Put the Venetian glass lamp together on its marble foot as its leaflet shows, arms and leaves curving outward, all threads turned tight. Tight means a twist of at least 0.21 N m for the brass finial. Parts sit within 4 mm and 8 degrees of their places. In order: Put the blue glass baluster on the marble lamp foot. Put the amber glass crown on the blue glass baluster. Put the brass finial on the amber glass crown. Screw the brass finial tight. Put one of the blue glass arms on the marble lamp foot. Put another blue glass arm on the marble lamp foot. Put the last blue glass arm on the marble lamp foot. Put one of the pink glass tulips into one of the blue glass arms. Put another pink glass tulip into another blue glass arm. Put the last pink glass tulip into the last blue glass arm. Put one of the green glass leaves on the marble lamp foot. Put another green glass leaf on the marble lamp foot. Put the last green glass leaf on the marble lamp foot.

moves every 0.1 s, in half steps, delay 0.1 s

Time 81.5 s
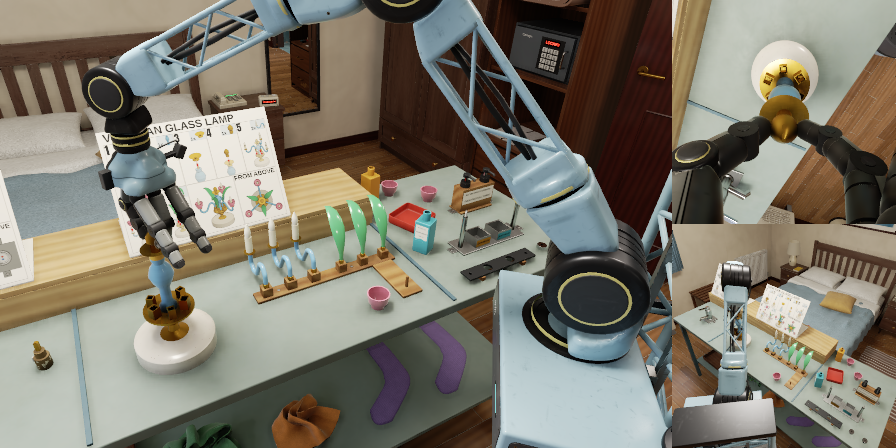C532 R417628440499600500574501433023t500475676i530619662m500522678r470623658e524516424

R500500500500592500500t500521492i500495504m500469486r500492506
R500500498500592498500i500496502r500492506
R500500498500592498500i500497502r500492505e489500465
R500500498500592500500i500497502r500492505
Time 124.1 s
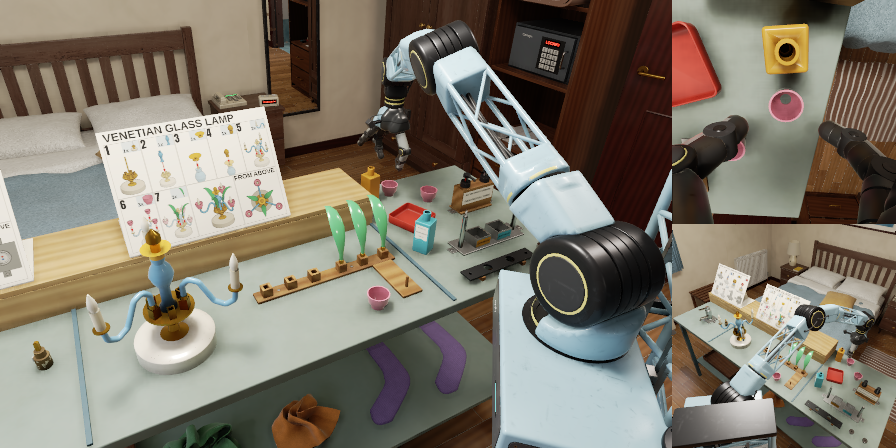C532 R549668611500600502448498585071t500452676i530625657m500546678r470622659e557560499

R503562508
R500540500
hold
hold
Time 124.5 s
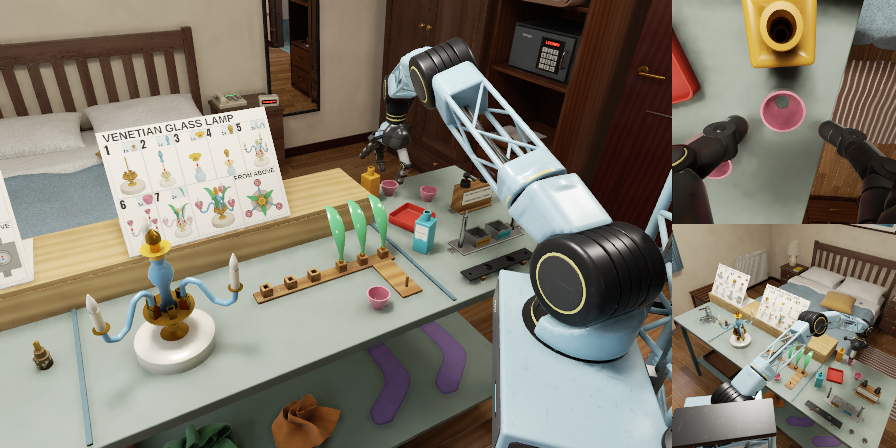C532 R550680613499600503447497585071t500452676i530625657m500546678r470622659e559569503

hold
hold
R498516498
R496532499500500502500
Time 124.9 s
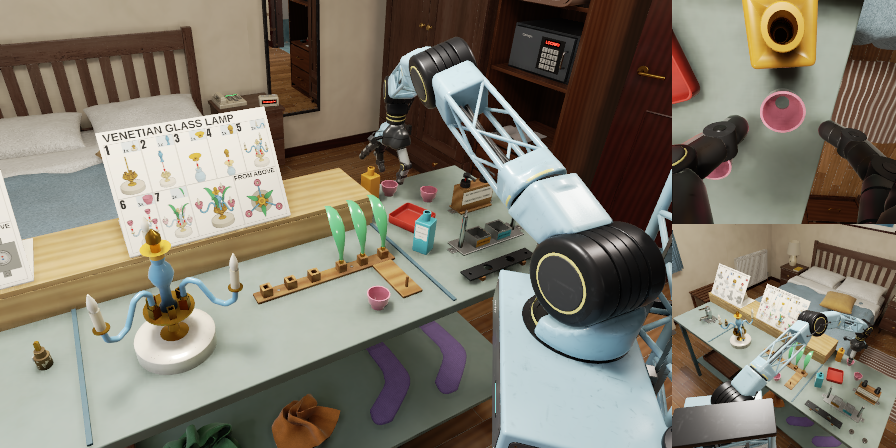C532 R550680613499600503447497585071t500452676i530625657m500546678r470622659e559569503

R496542499
R498538500
R498532498
R500528498500500500500
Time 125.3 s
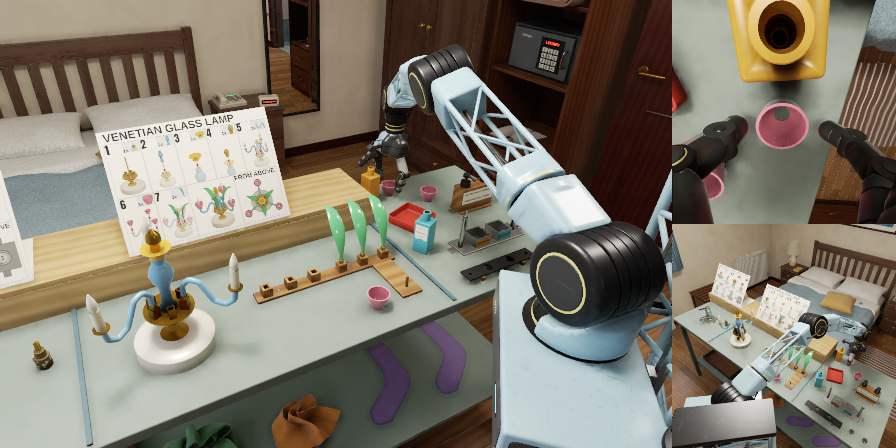C532 R549688613498600503447497585071t500452676i530625657m500546678r470622659e559572505

R500518500
hold
R500498500
hold
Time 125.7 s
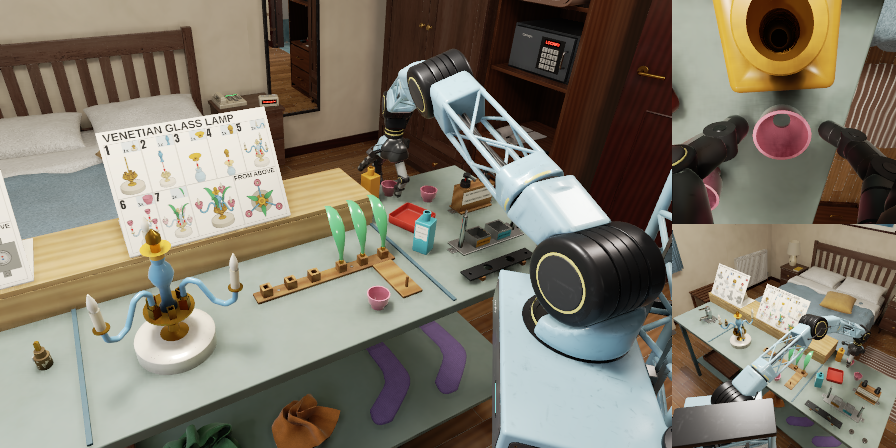C532 R549691613498600503447497585071t500452676i530625657m500546678r470622659e559575505

Rt500502500m500498500r500502498
R502498500498500500500t500505500m500495500
R502496500t500509500m500491500
Rt500511500m500489500r500503497
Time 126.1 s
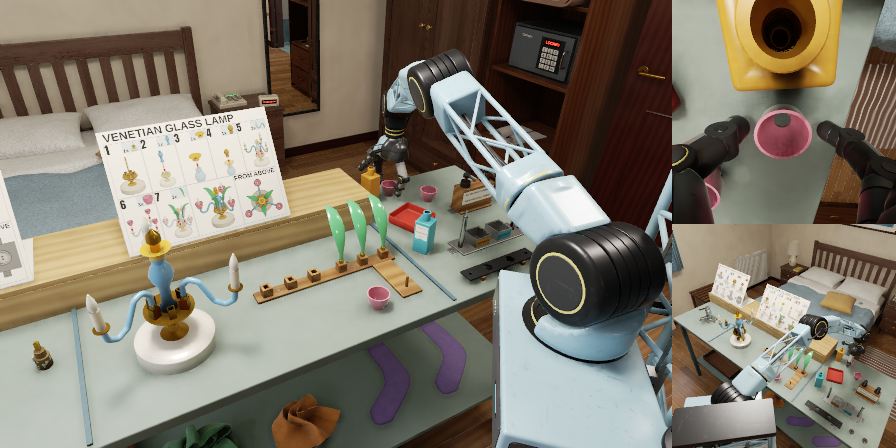C532 R549691612498600502447497585066t500454676i530625657m500543678r470621660e559575505

Rt500512500m500489500
Rt500508500m500493500
Rt500503499i500499501m500493498r500503497
Rt500508497i500493506m500485495r500499500
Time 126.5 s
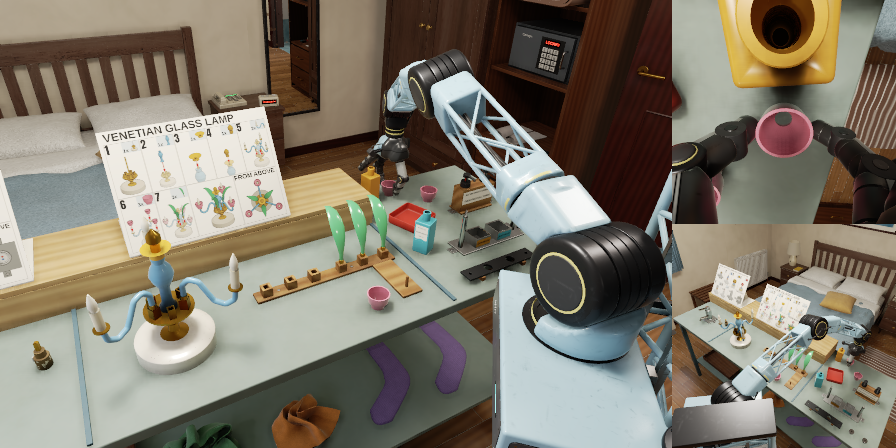C532 R550691613498600502447497585050t500463677i530625657m500536679r470621660e559575506

Rt500513496m500477493r500496504
Ri500492506m500480494r500494505
Rt500515496i500492506m500479494r500494504
R500496500i500492506r500494504
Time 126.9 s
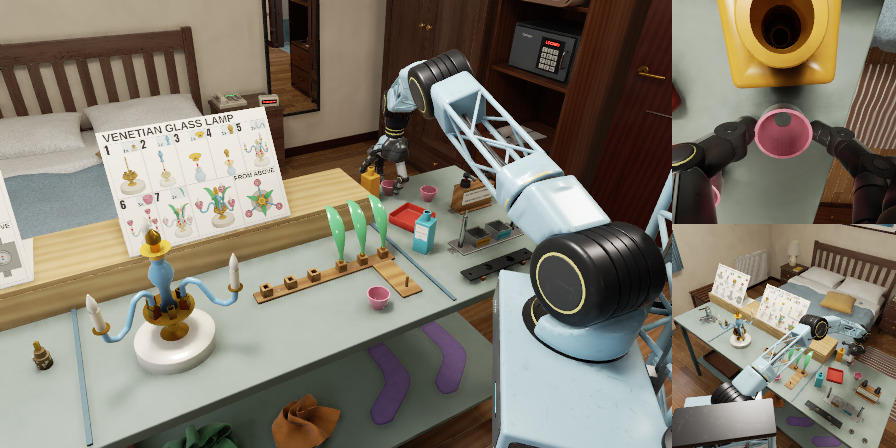C532 R549691613498600502447497585047t500463676i530616664m500534678r470615665e559575506

R500480500i500492505r500495504
R502458498t500514497i500492505r500493504
R508436485i500492505e491452481
R513426468i500492505e487430468
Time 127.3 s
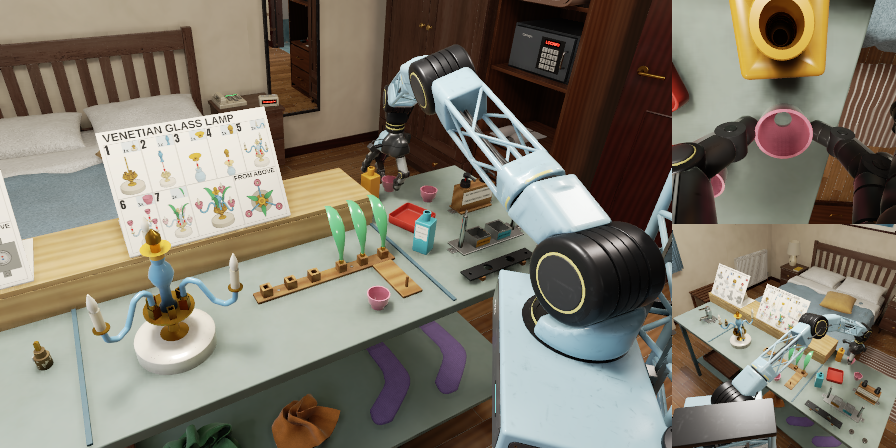C532 R550685612498600502447497585047t500463676i530606670m500534678r470606671e559573505

R512422444i500492504r500495503e481406452
R513422421i500495502r500494503e481392438
R502426403i500496501
R492430392i500497501
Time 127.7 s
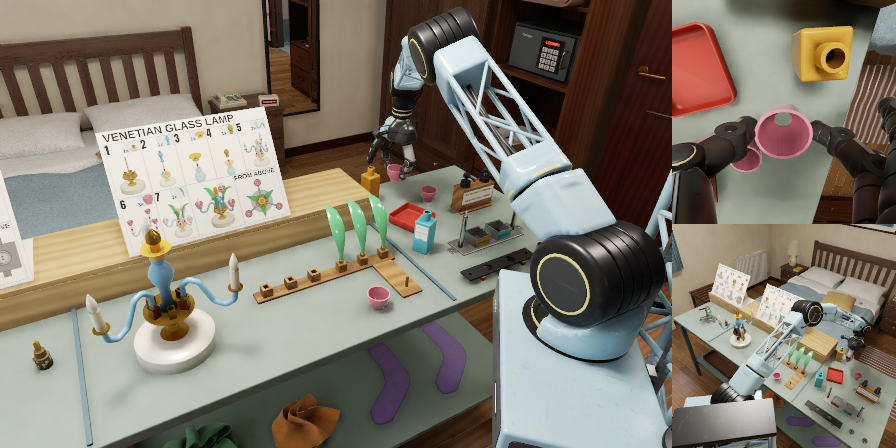C532 R552669600498600503447496585047t500463676i530598675m500534678r470600674e556554495

R477436386498498498500r500497501
R467440386
R457446385498494498500i500499501r500497501
R451448386496492499500
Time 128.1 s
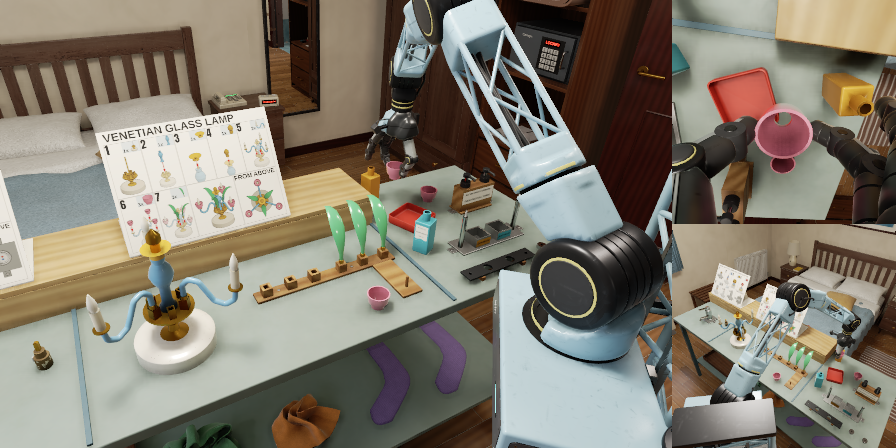C532 R549658579498600503446496584047t500463676i530595676m500534678r470596676e553531477

R443452389496488499500
R438454392496484499500
R434456394495482497500
R430458395495482497500e490454419
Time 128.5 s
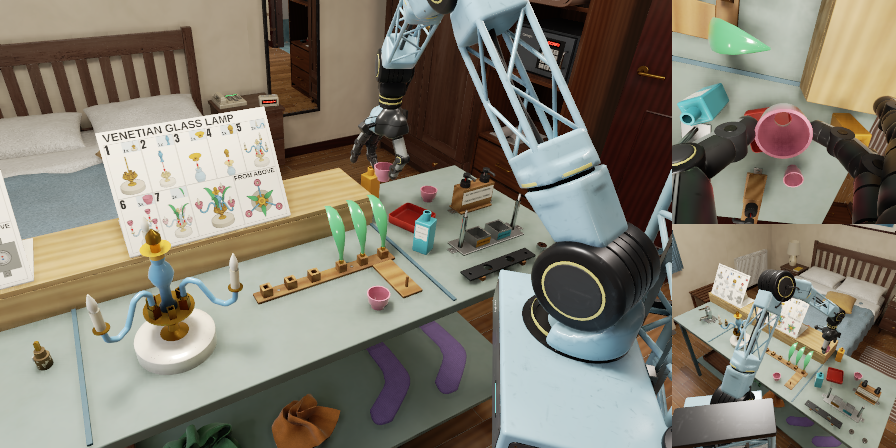C532 R536646553498600502438497579047t500463676i530595676m500534678r470594676e552516458

R423460398498480498500e493460422
R419462401498480498500e497464426
R417462403496480499500e500470433
R415464405496480499500
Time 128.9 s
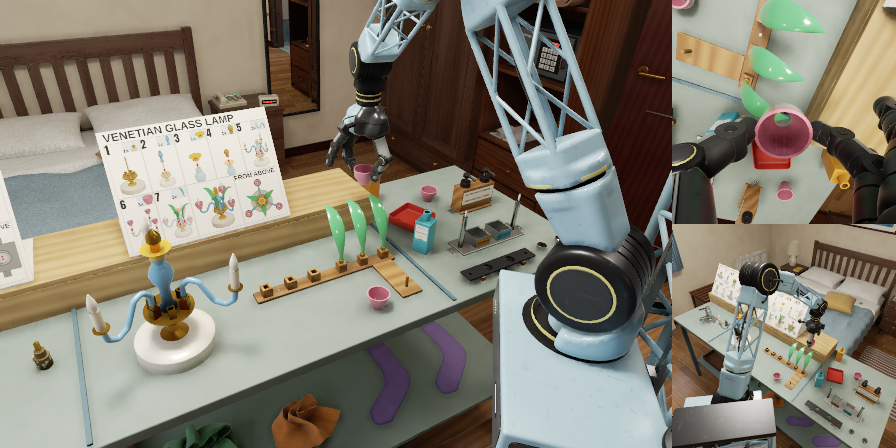C532 R520638532499600501428499569047t500463676i530595677m500534678r470594676e551506441

R412466410496480501500
R408468410498482500500
R404468413498482500500
R403470415498480498500
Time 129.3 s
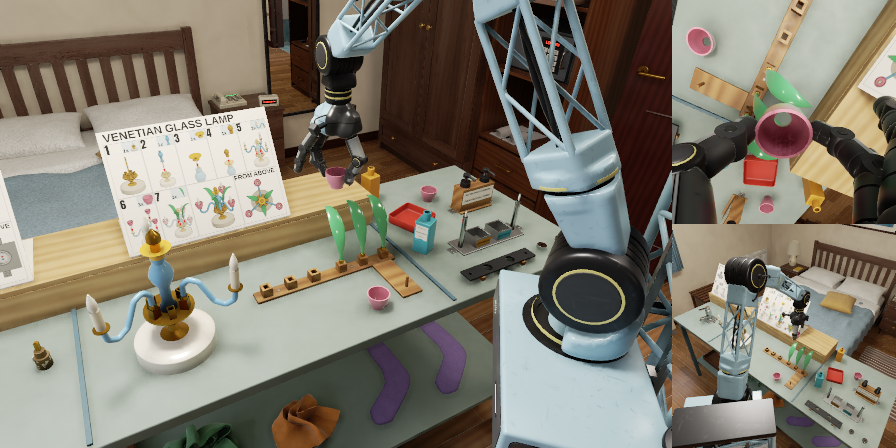C532 R501631513499600500419499558047t500463676i530595677m500534678r470594676e551501429

R401470419496480501500
R400472424496480501500
R396474426498480500500
R393476429498480500500
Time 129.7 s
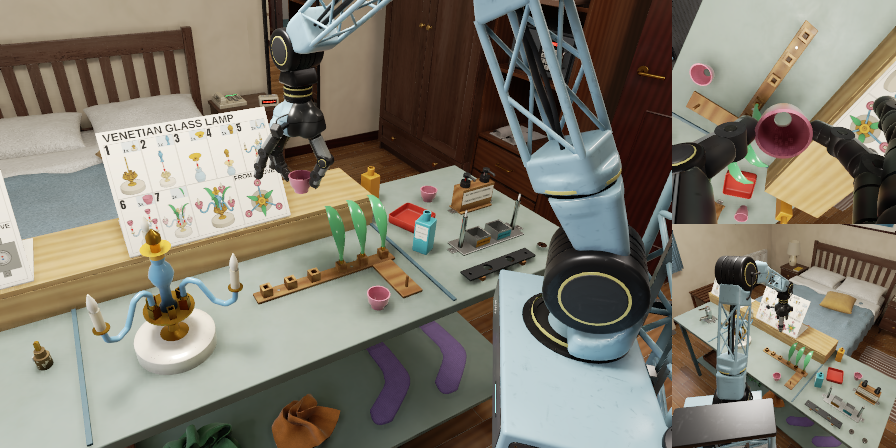C532 R481625496500600498411501546047t500463676i530595677m500534678r470594676e549500421

R389478431498482500500
R388478437498484500500
R384480440498486502500
R383482444498490502500
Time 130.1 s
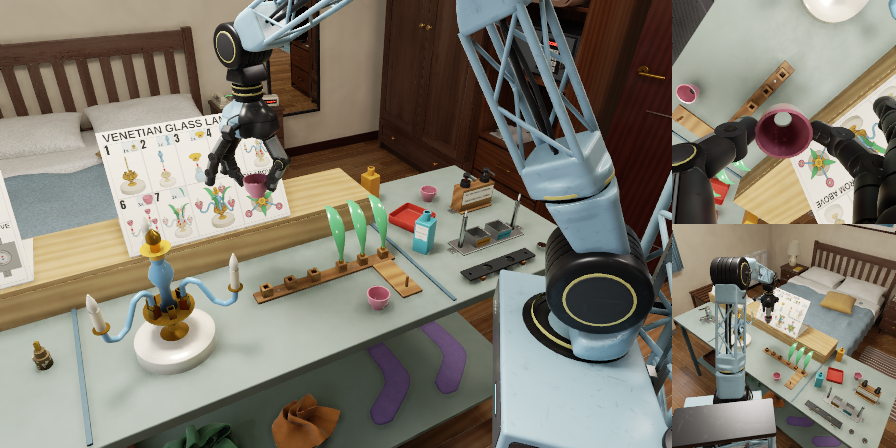C532 R457620482501600497406501534047t500463676i530595677m500534678r470594676e541503418

R382486451498492500500e434540489
R377488459
R372492468
R371496476500500502500
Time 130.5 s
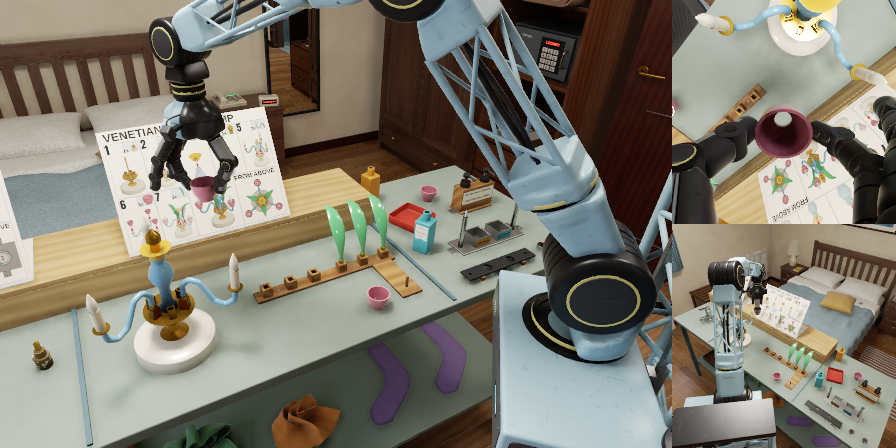C532 R432617471501600497405502530047t500463676i530595677m500534678r470594676e527512416

R378504492
R383512505
R406524518
R431532524
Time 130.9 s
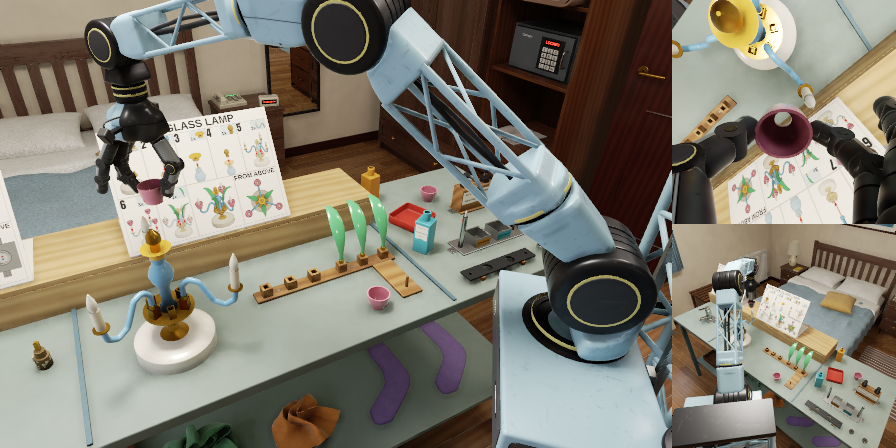C532 R409617470501600497405502530047t500463676i530595677m500534678r470594676e510528420

R463536522
R486534512
R499524504
hold
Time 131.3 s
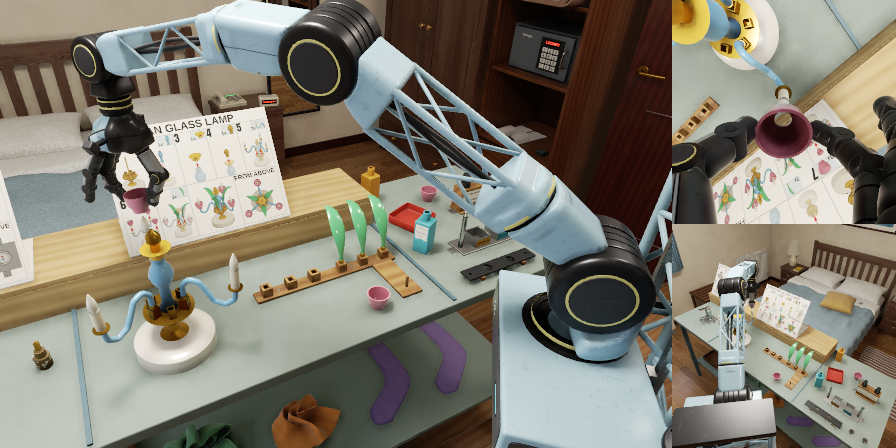C532 R399625473501600497405502530047t500463676i530595677m500534678r470594676e501540424

hold
R500498500
hold
R500506500
R500516502500500502500
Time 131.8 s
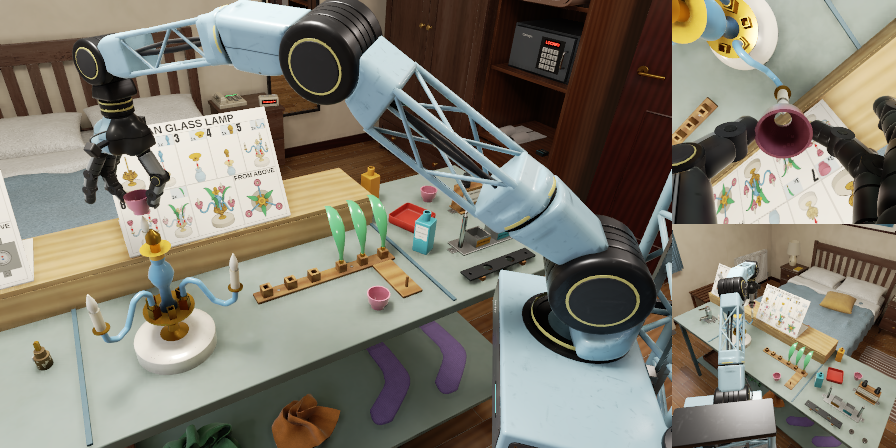C532 R399626473500600497405501530047t500463676i530595677m500534678r470594676e502540424

R500524500
R502528500500500502500
R502532498
R502536498
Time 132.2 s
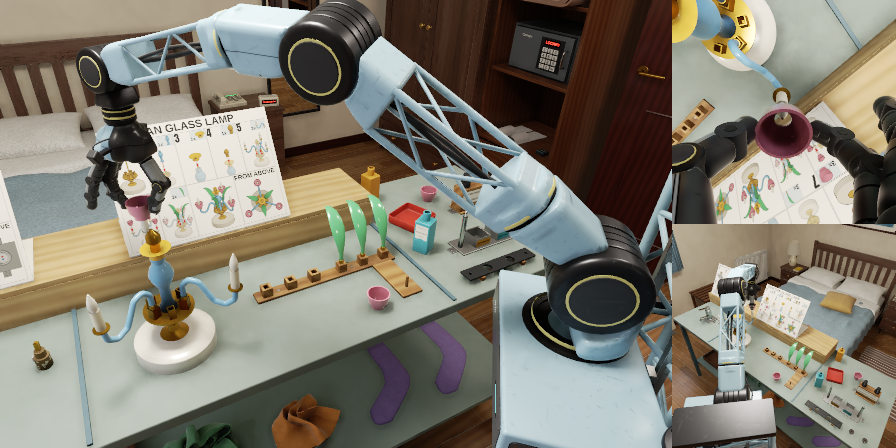C532 R399630473499600497405500530047t500463676i530595677m500534678r470594676e501540424

R500538498
R500544498
R502548498
R502550498
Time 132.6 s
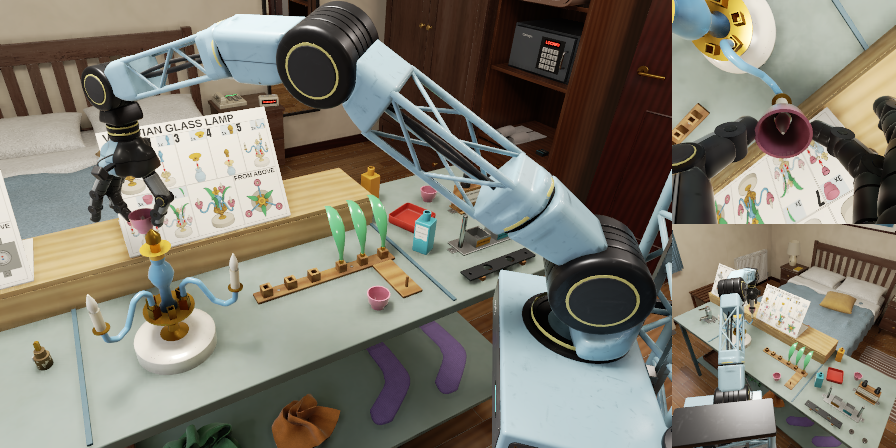C532 R399637473499600497405500530047t500463676i530595677m500534678r470594676e500542424

R502542498
R502532498
R500516500
hold
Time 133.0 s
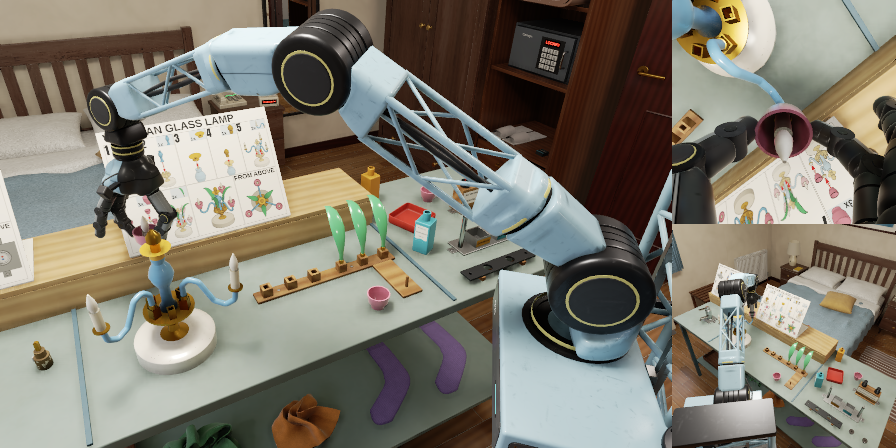C532 R400648472499600497405500530047t500463676i530595677m500534678r470594676e499544424

hold
hold
Rt500509498m500487497
Rt500501500m500498500
Rt500499500m500501500
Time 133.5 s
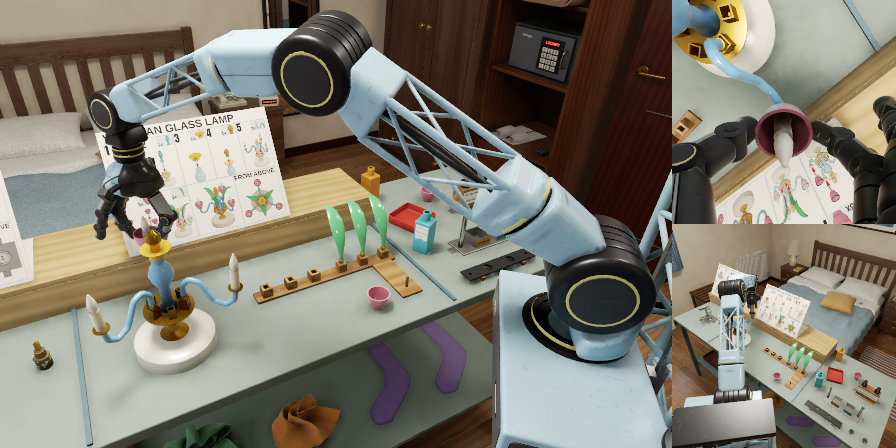C532 R399649473499600497405500530048t500463676i530595677m500534678r470594676e499544425

hold
Rt500499500
Rt500499500m500500499
Rt500496500m500503500
Rt500491500i500514493m500509500r500514493
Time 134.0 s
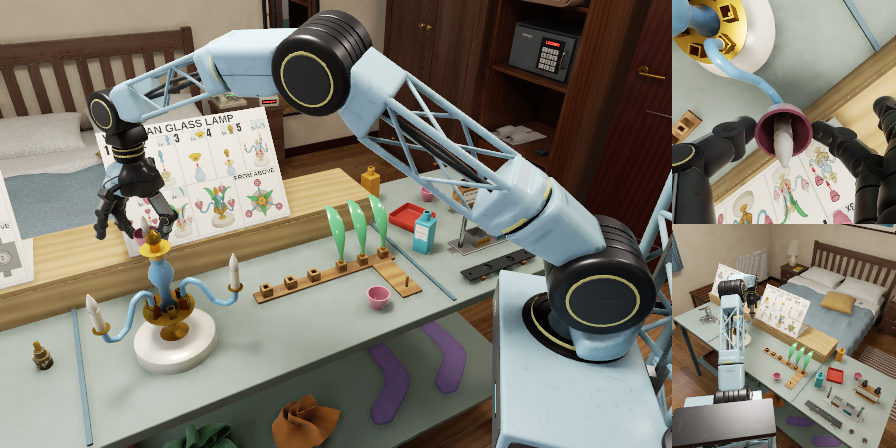C532 R400648473499600497405500530052t500461676i530595677m500536678r470594676e499544425

Ri500517491r500517491
Rt500495500i500521487r500517490
R500498500t500499500i500516488m500501500r500516489
R500480500t500498500i500509492m500502500r500513490
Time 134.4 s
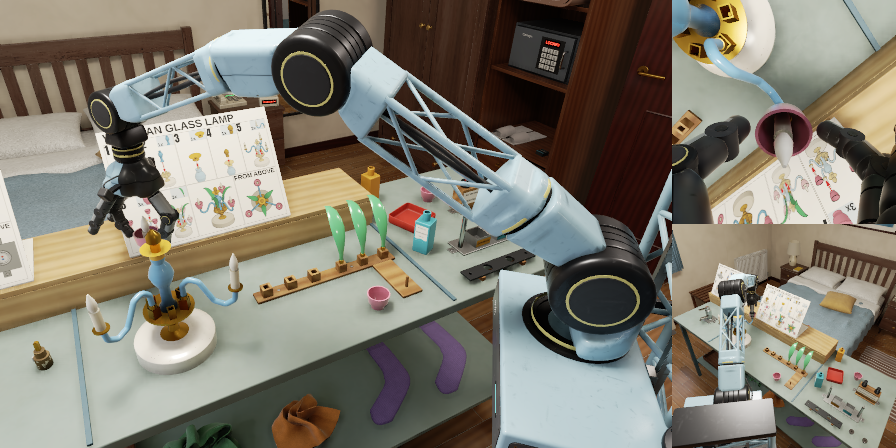C532 R400648473499600497405500530067t500453676i530615665m500544678r470612667e499544425

R502460500i500505496m500502500r500509493
R504450501t500498500
R507456505r500504496
R525468519i500505496r500503497
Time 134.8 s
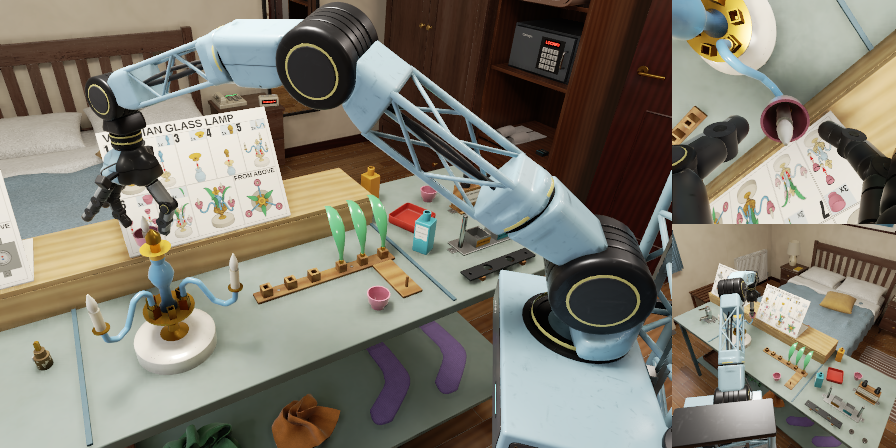C532 R400642473499600497405500530070t500452676i530619662m500546678r470622660e500542424

R547476534i500504496r500503497e527466504
R575478554500496500500r500504496e540454510
R592484565500494500500
R604488576500492500500
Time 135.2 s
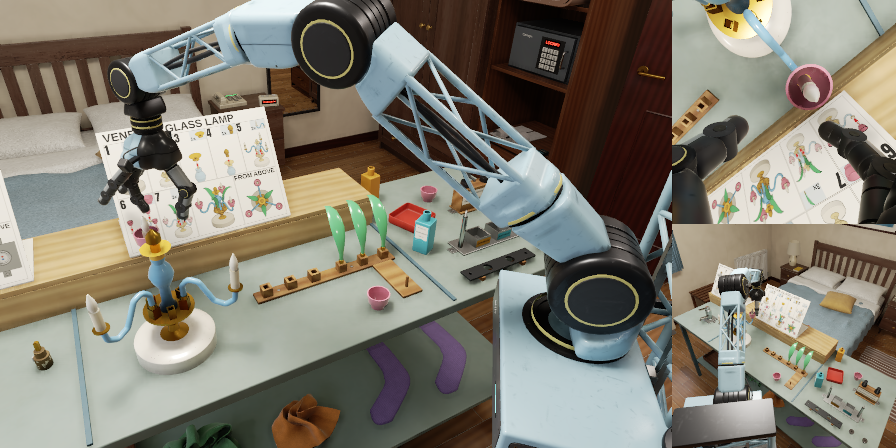C532 R409636479499600497404500529071t500452676i530624658m500546678r470622660e506535425

R608488577500488500500r500503497
R608488575502486500500
R606490576502484500500
R606492576500484500500
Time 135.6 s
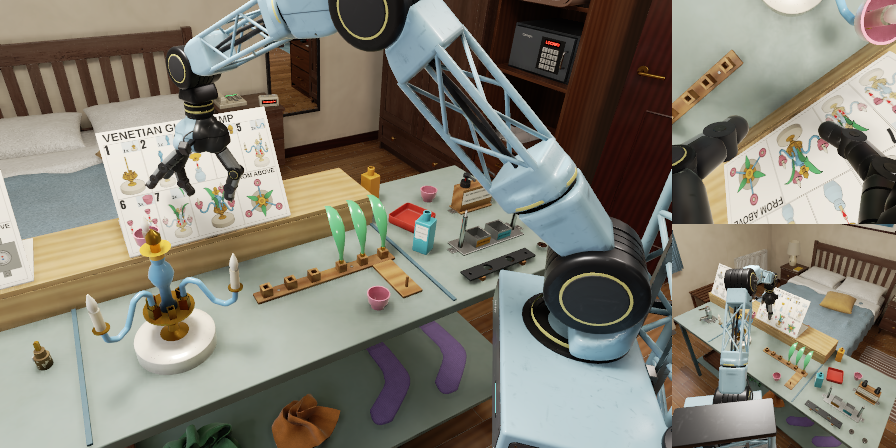C532 R434633497498600498402498519071t500452676i530625657m500546678r470621660e519524431

R606494578500484500500r500503497
R608496577502486498500
R608496575502486498500
R606498576502484500500r500503497
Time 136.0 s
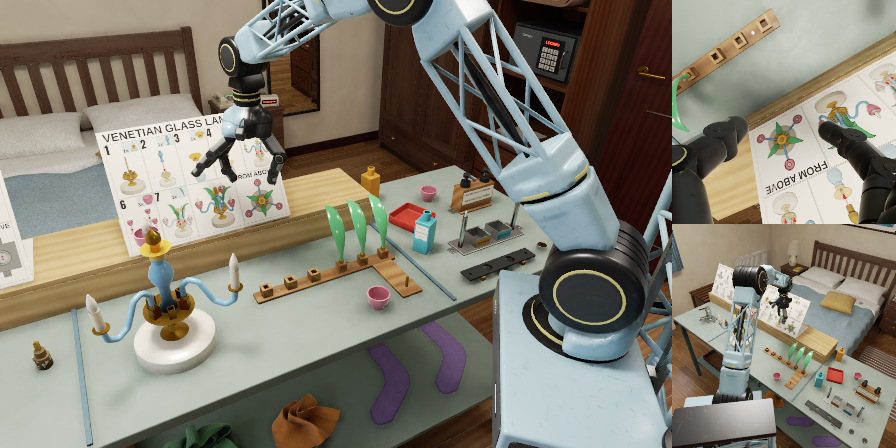C532 R453632511498600498400498509071t500452676i530625657m500546678r470620661e530517438

R606498578502484500500
R608500577502484500500r500503497e541490530
R606502576500484500500r500503497e539492531
R608502575500486500500r500503497
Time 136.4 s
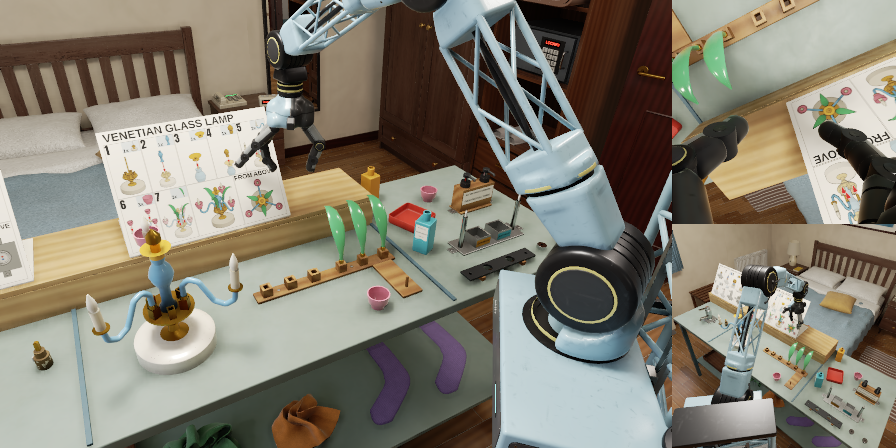C532 R478632529497600499400497496071t500452676i530625657m500546678r470618663e540514444

R608504577502488500500r500503497
R608508577502488500500
R606510576502490500500r500505496
R606512576
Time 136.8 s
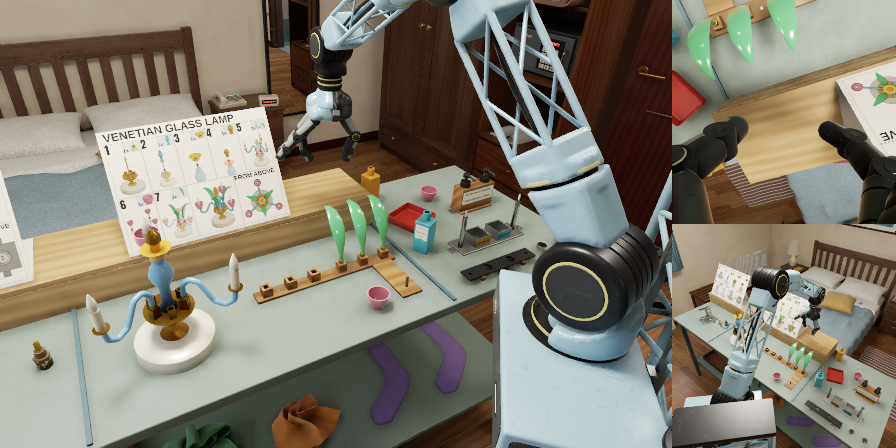C532 R498633544497600499401497487071t500452676i530625657m500546678r470616665e549513452

R606514576r500506495
R606516576r500505496
R606520576r500504496
R606524576
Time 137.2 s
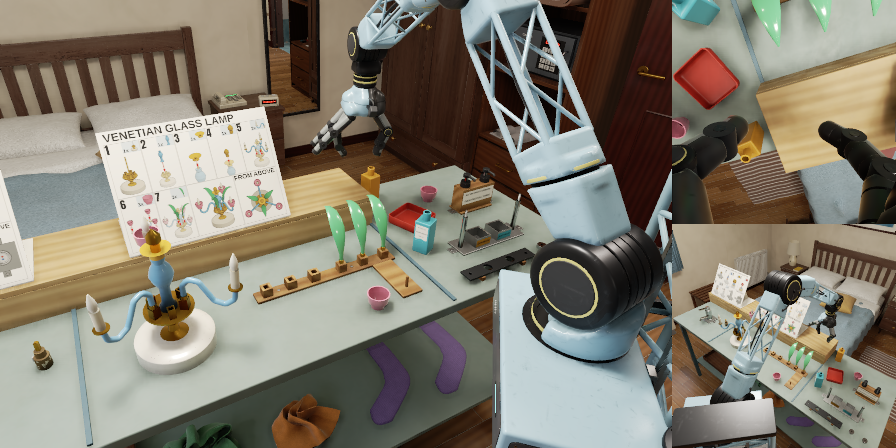C532 R520636560497600499401497485071t500452676i530625657m500546678r470622660e557516462

R604526574
R604532574
R601536572502498500500
R601544572
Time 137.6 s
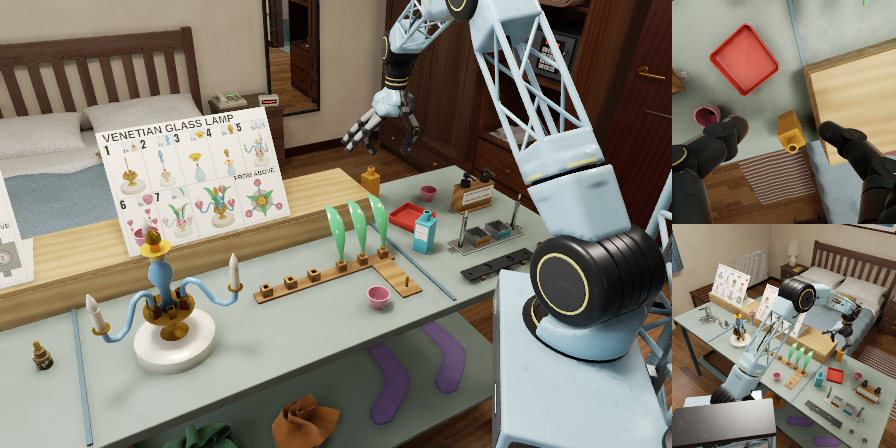C532 R545643578497600499401497485071t500452676i530625657m500546678r470624657e565522474

R599550570
R595558567
R590566564e531562560
R583576559
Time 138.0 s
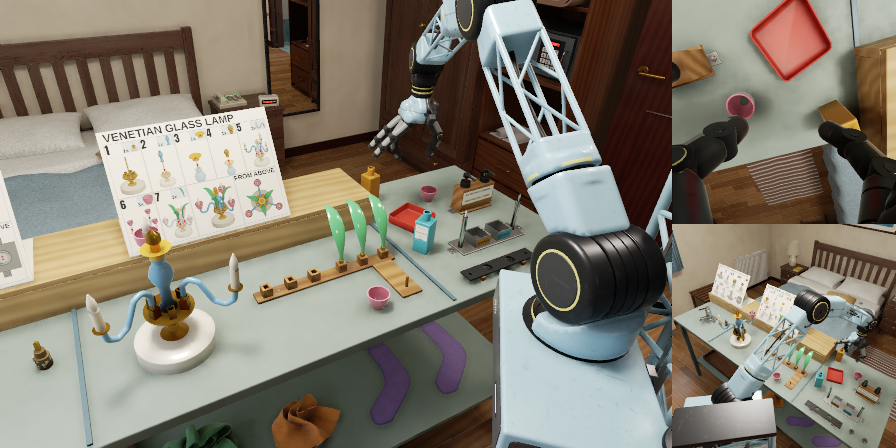C532 R566654592497600499401497484071t500452676i530625657m500546678r470624657e574533487

R572584552
R554586539
R536580525
R516566512
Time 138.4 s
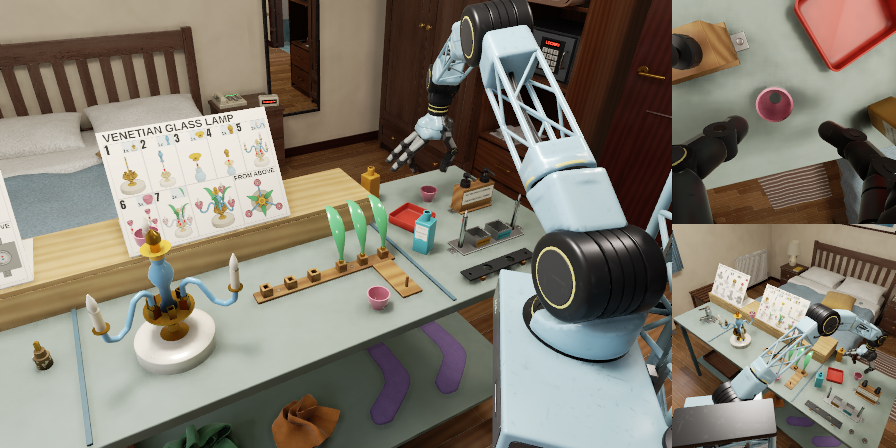C532 R579669602497600499401497484071t500452676i530625657m500546678r470624657e581547499

R505548505
R500526500
hold
hold
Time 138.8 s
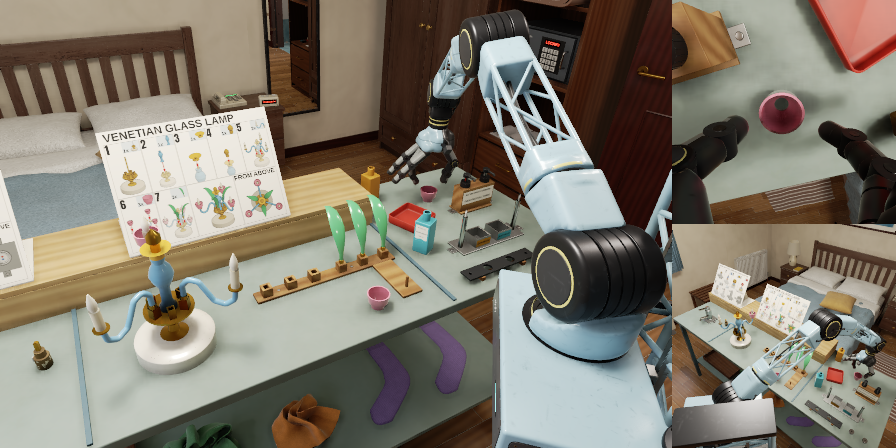C532 R581680603497600500401497484071t500452676i530625657m500546678r470624657e582554503

hold
R500514498
R500530498500502498500
R502540498
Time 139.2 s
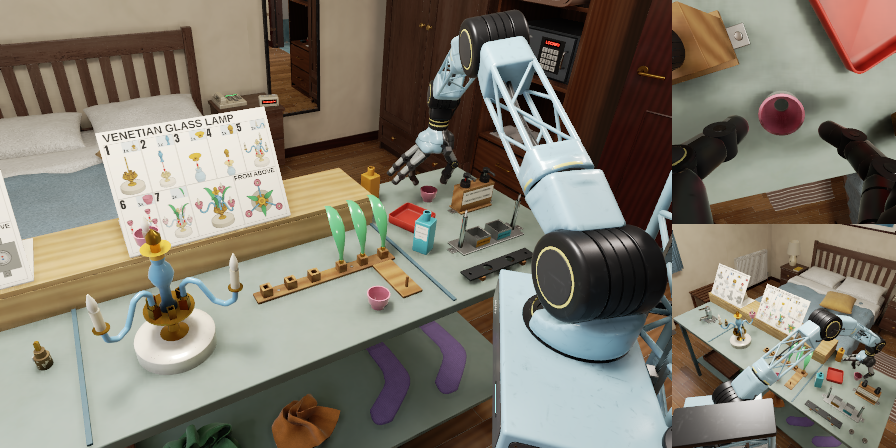C532 R581682603497600500401497484071t500452676i530625657m500546678r470624657e582554503

R500540500
R500534500
R500526500
R500516498
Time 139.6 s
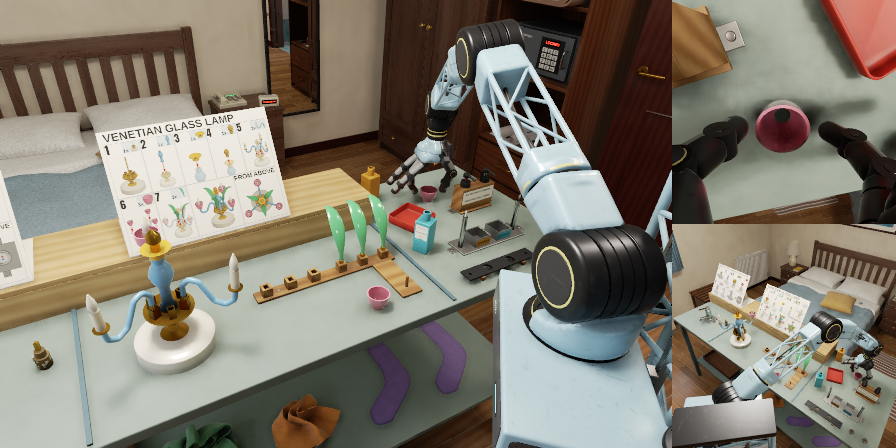C532 R581690603498600500401498485071t500452676i530625657m500546678r470624657e581559505

hold
R500498500
hold
Rt500502500m500498500
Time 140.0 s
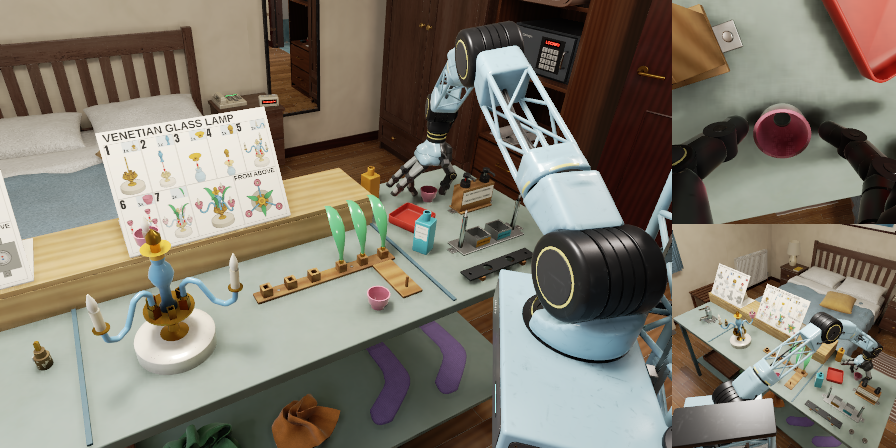C532 R581691603498600500401498485071t500452676i530625657m500546678r470624657e581560505

Rt500505500m500495500
R500498500t500509500m500492500
Rt500511500m500490500
R500498502498498500500t500512500m500489500
R500500500t500508500m500493500
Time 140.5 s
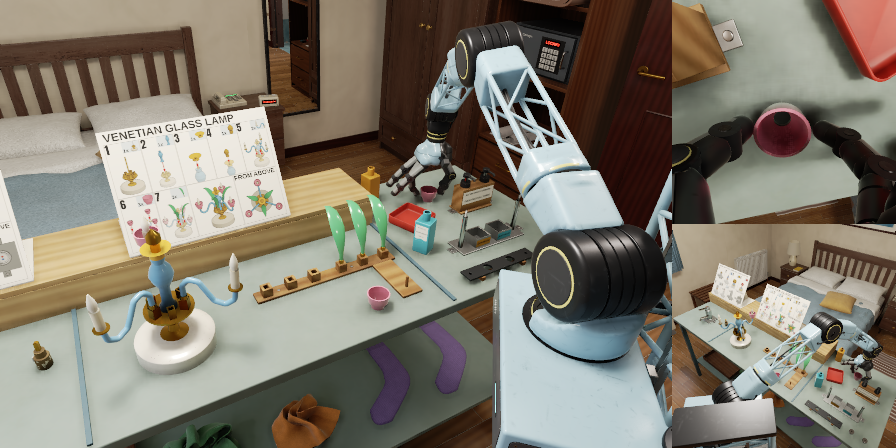C532 R581691603498600500401498485056t500459676i530625657m500539678r470624657e581560505

R500500500500500500500t500503499i500499502m500494499r500499501
Rt500507498i500494505m500486496r500494505
Rt500512496i500493506m500478493r500493506
Ri500490508m500480494r500492506
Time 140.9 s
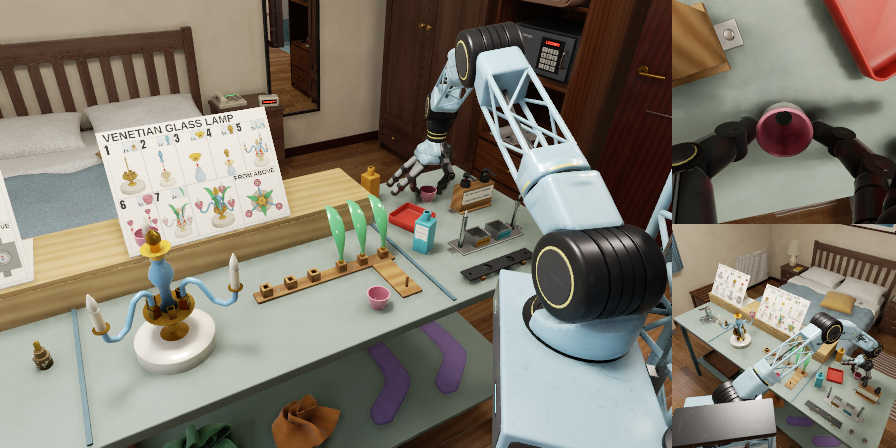C532 R581691603498600499401498484048t500463676i530623658m500535678r470623658e581560505

Rt500514497i500494505m500479495r500492506
R500496498t500514497i500496503r500492506
R500480500i500498501r500492505
R500458498i500498501m500479494r500492505
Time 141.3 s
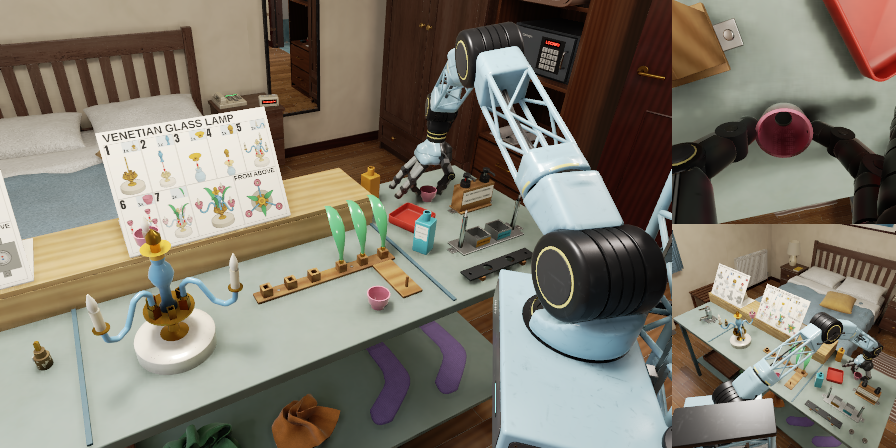C532 R581691603498600499401498484047t500464675i530611668m500534678r470613666e581560505

R499432494i500498501r500492505
R498416486i500495503r500492505
R487400468i500495503r500492504e487426455
R474396443i500495503r500493503e479410440
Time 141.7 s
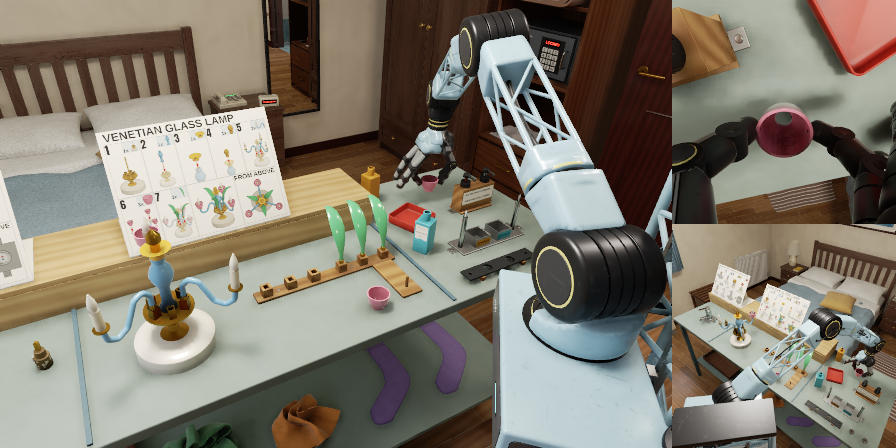C532 R581678602498600500401498484046t500464675i530607670m500534678r470603672e582552501

R455400426e474404429
R445414415i500497501r500497502
R434430409
R427438403i500498501
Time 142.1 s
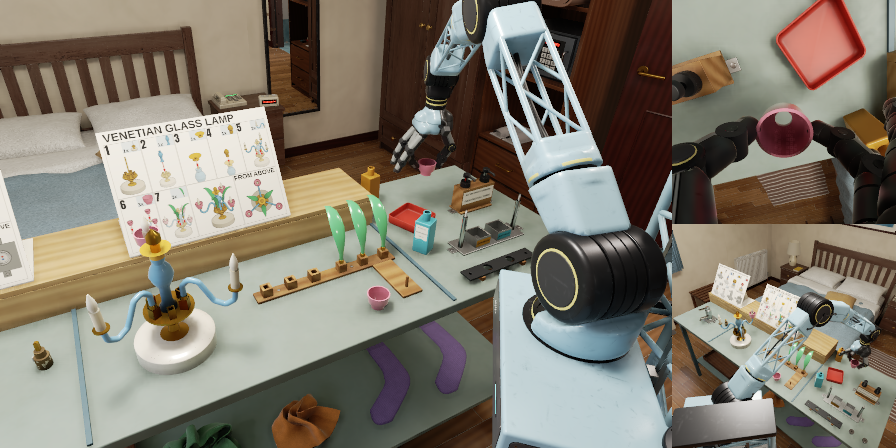C532 R573658588498600500401498484046t500464675i530602673m500534678r470596675e577532487

R425444402i500496502
R423448400
R421454400
R417458401500502500500
